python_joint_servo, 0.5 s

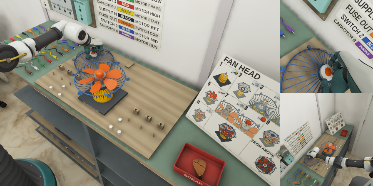R joints 50 5 37 5 -50 -4, 687 -278 51, 0 0 -100, 100 -1 0, 22, tips 16 22 106, 16 75 107, 7 44 66, -9 40 58, -21 40 53. Torso joints 450. Base. Camera -34 -890 731, 62 29 -72, 44 -90 1
arm.servo_j([0.878, 0.080, 0.647, 0.094, -0.878, -0.070])
arm.gripper.move(0.022)
arm.move_thumb(0.016, 0.022, 0.106)
arm.move_index(0.016, 0.075, 0.107)
arm.move_middle(0.007, 0.044, 0.066)
arm.move_ring(-0.009, 0.040, 0.058)
arm.move_little(-0.021, 0.040, 0.053)
torso.move(0.450)
base.move(0.000, 0.000, 0.000)

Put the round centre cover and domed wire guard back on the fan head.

arm.servo_j([0.861, 0.081, 0.741, 0.091, -0.953, -0.061])
arm.gripper.move(0.008)
arm.move_thumb(0.017, 0.035, 0.102)
arm.move_index(0.018, 0.062, 0.103)
arm.move_middle(0.007, 0.044, 0.063)
arm.move_ring(-0.010, 0.042, 0.057)
arm.move_little(-0.021, 0.041, 0.051)
